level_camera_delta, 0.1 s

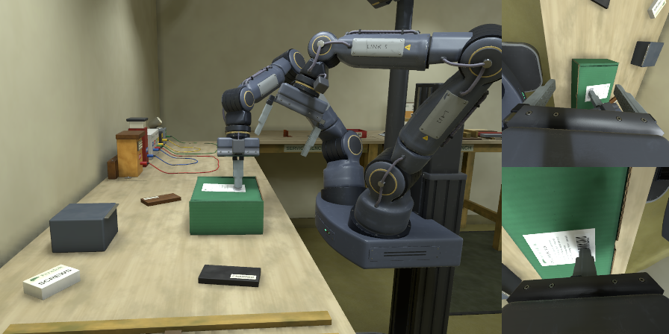R -31 253 1008, 1 97 -25, 100 0 6, 0. L 74 122 900, -41 91 -2, -91 -41 -5, 110. Base. Camera 351, 0 20 98, 100 -1 0

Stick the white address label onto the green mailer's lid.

R499472503500500500540 L500500500500500500500 B500500500
